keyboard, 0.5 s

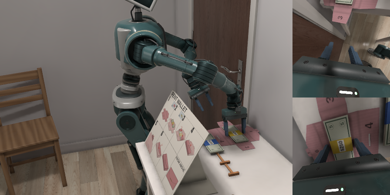R 392 811 1370, 5 98 -19, -98 1 -21, 78. L 289 771 1591, 43 85 -30, -90 36 -27, 50. Base. Camera 828, -2 40 92, 100 6 0

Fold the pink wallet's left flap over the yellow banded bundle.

R> r26 s5 i4 j3 x40
